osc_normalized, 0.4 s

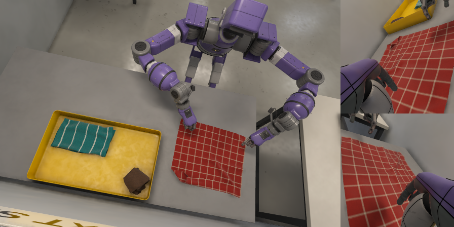R 569 -99 885, 5 3 -100, 73 68 6, 40, tips 15 9 124, 15 84 126, 7 43 74, -10 40 66. L 585 238 884, 5 -4 -100, -70 71 -6, 40, tips 15 -9 125, 15 -85 125, 6 -44 74, -10 -40 66. Base. Camera 939 -240 1882, -38 4 -93, -20 97 12

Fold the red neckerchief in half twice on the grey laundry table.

[-0.158, -0.040, -0.044, -0.045, 0.054, 0.040, 0.17, 0.000, 0.000, 0.000, 0.000, 0.000, 0.000, 0.000, 0.000, 0.000, 0.000, 0.000, 0.000, -0.146, 0.001, -0.048, 0.051, 0.052, -0.074, 0.15, 0.000, 0.000, 0.000, 0.000, 0.000, 0.000, 0.000, 0.000, 0.000, 0.000, 0.000, 0.000, 0.000, 0.000, 0.000]
